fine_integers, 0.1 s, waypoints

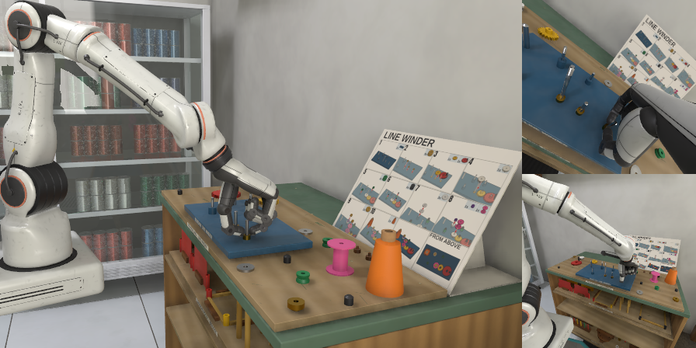R 449 -325 40, -1 0 -100, 98 -20 -1, 3, tips 24 48 155, 26 80 157, 9 64 90, -15 61 80, -31 59 72. Base. Camera -91 -1173 389, 55 81 -20, 83 -56 2
44938,-32484,4005,-24254,-19858,28,312,2419,4755,15481,2607,8012,15735,922,6381,8989,-1453,6077,7977,-3123,5934,7195,0,0,0

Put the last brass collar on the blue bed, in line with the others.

44876,-32506,4845,-24261,-19866,48,1053,2419,4155,15481,2507,8812,15735,922,6281,9589,-1453,5977,8177,-3023,5734,7595,-7,10,-1
